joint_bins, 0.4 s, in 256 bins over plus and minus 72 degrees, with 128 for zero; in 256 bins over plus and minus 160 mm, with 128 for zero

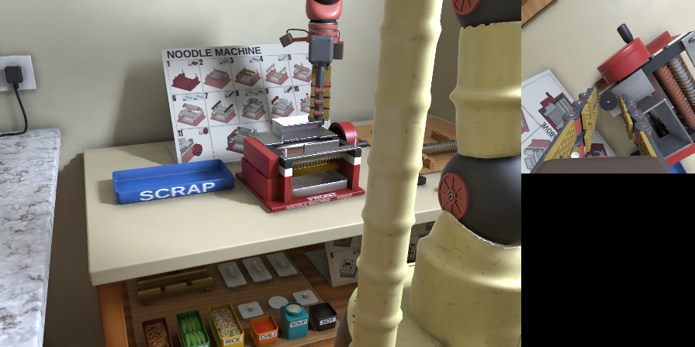R joints 5 11 24 84 0 62 114, 615 -46 137, -1 0 -100, -87 49 1, 34. Torso joints 119. Camera -359 430 432, 87 -30 -38, -32 -95 0

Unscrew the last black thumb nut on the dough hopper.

128 128 128 128 128 127 193 40 128
